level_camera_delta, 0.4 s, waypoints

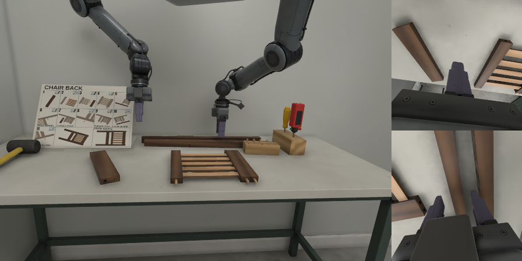R 126 278 1056, 0 100 0, -5 0 100, 54. L -218 191 898, 2 97 -26, 100 0 9, 0. Base. Camera 349, 1 25 97, 100 -4 0

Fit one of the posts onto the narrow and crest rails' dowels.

R501556499500501499500 L500500500 B500500500
